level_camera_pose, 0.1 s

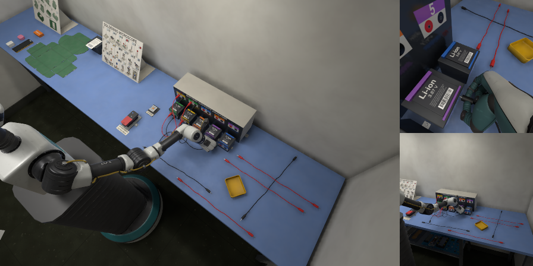R 36 1183 593, 4 88 47, 81 25 -53, 0, tips 15 36 105, 18 57 108, 7 45 63, -10 43 55, -22 42 51. Base. Camera 1207, -2 87 49, 100 3 0
R509796398504588547581525447000t500500500i500500500m500500500r500500500l500500500 B500500500

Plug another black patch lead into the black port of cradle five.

R510795401504588548582525448000t506522486i505478483
